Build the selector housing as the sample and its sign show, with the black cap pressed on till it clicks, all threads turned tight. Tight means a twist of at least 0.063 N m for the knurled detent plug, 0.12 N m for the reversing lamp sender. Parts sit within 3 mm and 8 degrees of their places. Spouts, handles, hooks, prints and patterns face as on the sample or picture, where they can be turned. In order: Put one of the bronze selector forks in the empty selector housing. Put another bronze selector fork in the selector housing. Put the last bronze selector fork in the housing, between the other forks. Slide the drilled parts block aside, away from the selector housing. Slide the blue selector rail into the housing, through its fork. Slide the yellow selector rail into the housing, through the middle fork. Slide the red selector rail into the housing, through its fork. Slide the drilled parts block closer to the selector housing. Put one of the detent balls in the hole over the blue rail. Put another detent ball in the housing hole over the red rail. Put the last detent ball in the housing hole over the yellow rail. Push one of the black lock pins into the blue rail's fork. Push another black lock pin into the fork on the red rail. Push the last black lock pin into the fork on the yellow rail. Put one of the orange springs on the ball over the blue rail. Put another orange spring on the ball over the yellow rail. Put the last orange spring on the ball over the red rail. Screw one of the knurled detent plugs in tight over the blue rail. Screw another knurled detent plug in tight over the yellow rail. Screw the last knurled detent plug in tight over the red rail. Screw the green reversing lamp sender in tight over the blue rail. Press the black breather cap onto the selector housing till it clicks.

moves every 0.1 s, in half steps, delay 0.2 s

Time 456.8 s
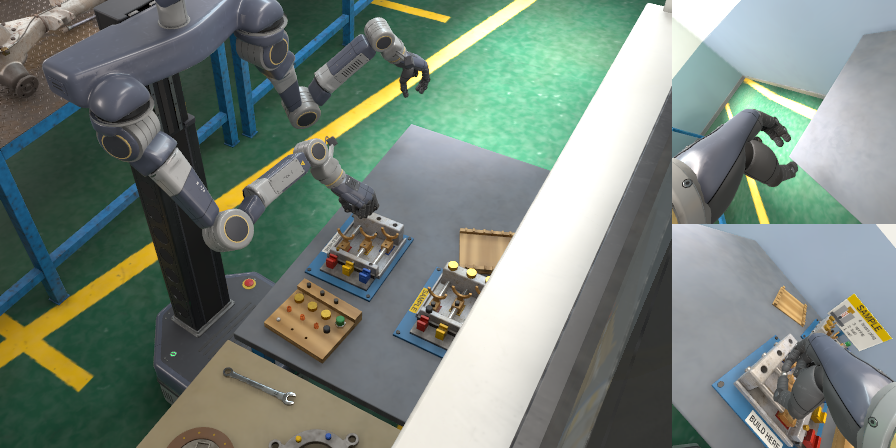C545 R517815574505600498597495477000t518534606i519556608m507544568r490541561l479540555e440770517 L556781665500600500414500450032t515477624i523430625m506430625r490460566l478461559e476781646

R501502502500502500500
R498500501
hold
hold
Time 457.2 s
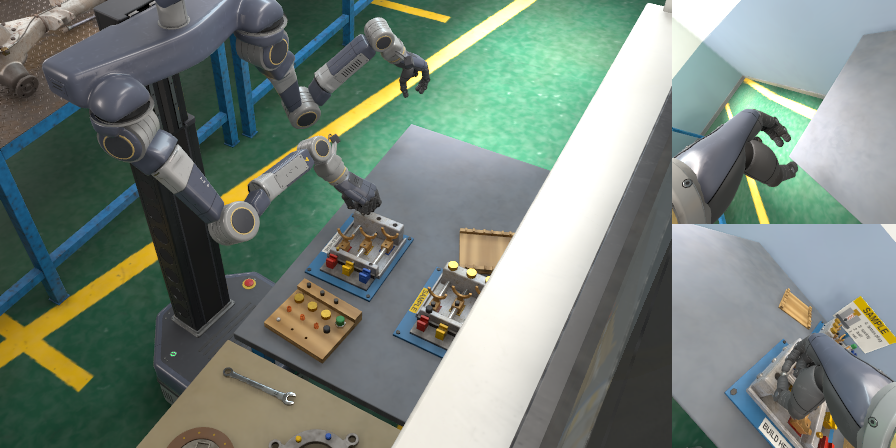C545 R518817578505600498597495477001t518534606i519556608m507544568r490541561l479540555e442769521 L556781665500600500414500450032t515477624i523430625m506430625r490460566l478461559e476781646

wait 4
R497498499
hold
hold
R498502501
R498506501
